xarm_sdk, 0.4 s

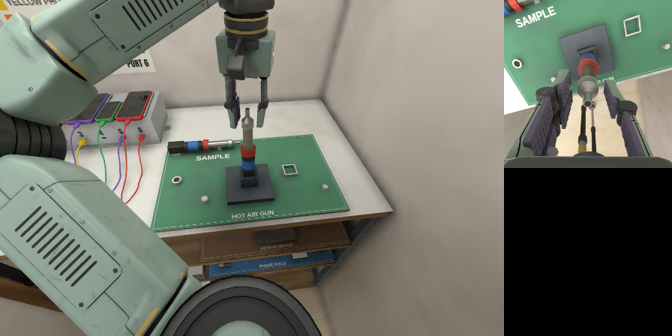R 597 -45 1054, 1 0 -100, -30 -95 0, 39. Camera 235 -10 1299, 67 -8 -74, -12 -99 0
arm.set_servo_cartesian([597.1, -45.0, 1054.3, -179.8, -0.4, -17.4])
arm.set_gripper_position(279)

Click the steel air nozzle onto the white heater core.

arm.set_servo_cartesian([579.0, -26.0, 1070.3, -177.8, -3.9, -17.5])
arm.set_gripper_position(562)
